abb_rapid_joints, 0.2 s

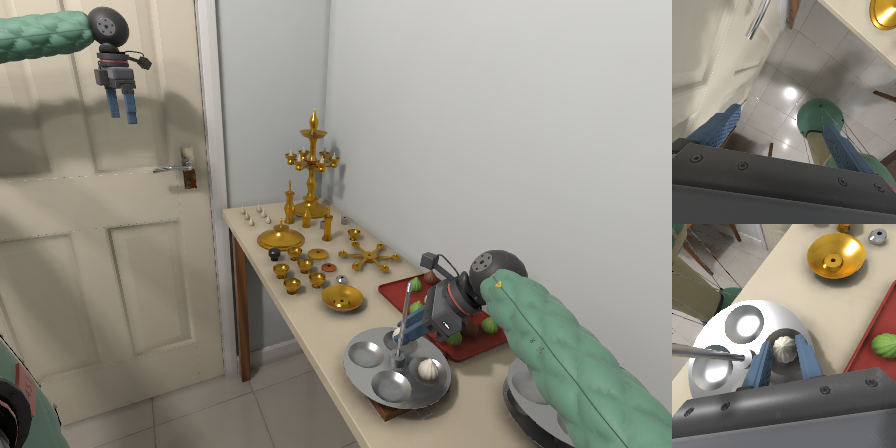R joints 98 64 -96 108 -49 77 -75, 674 -270 60, -26 59 -77, 91 42 1, 31. L joints 13 117 11 110 124 -102 24, 512 558 358, 0 0 -100, 0 -100 0, 110. Torso joints 491. Base. Camera 161 -530 521, 69 60 -40, 68 -73 6
T_ROB_R: MoveAbsJ [97.5,64.2,-95.8,108.4,-48.7,77.0,-75.3], vmax, fine, tool0;
T_ROB_R: g_MoveTo 31.3;
T_ROB_L: MoveAbsJ [13.2,116.6,11.1,110.3,123.9,-102.2,23.7], vmax, fine, tool0;
T_ROB_L: g_MoveTo 110.0;
Set_torso [491.5];
Set_base [0.0,0.0,0.0];

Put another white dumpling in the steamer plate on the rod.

T_ROB_R: MoveAbsJ [96.7,64.0,-95.9,108.1,-48.8,77.4,-76.4], vmax, fine, tool0;
T_ROB_R: g_MoveTo 30.9;
